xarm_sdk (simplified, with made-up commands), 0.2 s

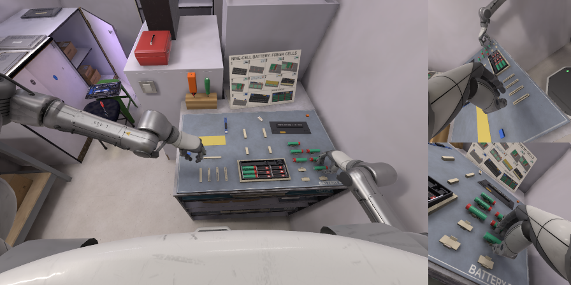R 428 -528 47, 7 0 -100, 100 0 7, 25, tips 15 30 134, 26 71 135, 7 72 135, -11 43 71. L 444 67 147, 0 0 -100, 2 100 0, 12, tips 16 -36 134, 25 -65 135, 6 -65 135, -11 -44 71. Base. Camera 125 -4 751, 55 -2 -84, -4 -100 0
right.set_servo_cartesian([427.5, -527.9, 47.3, 176.1, -0.1, 90.2])
right.set_gripper_position(206)
right.move_thumb(15.2, 30.0, 134.0)
right.move_index(25.7, 71.0, 135.1)
right.move_middle(6.6, 71.6, 135.4)
right.move_ring(-10.8, 43.4, 70.9)
left.set_servo_cartesian([444.3, 67.1, 147.0, -180.0, -0.1, 179.1])
left.set_gripper_position(100)
left.move_thumb(16.2, -36.5, 134.0)
left.move_index(25.4, -64.8, 135.4)
left.move_middle(6.5, -65.0, 134.8)
left.move_ring(-10.7, -43.6, 71.2)
base.move(0.0, 0.0, 0.0)

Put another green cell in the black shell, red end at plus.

right.set_servo_cartesian([427.6, -527.6, 40.1, 176.1, -0.1, 90.2])
right.move_thumb(15.5, 29.9, 134.0)
right.move_index(25.7, 71.1, 135.1)
right.move_ring(-10.8, 43.1, 70.7)
left.set_servo_cartesian([444.1, 66.7, 147.0, -180.0, -0.1, 179.1])
left.move_thumb(16.1, -37.1, 133.4)
left.move_index(25.3, -64.3, 135.3)
left.move_ring(-10.6, -43.5, 70.4)
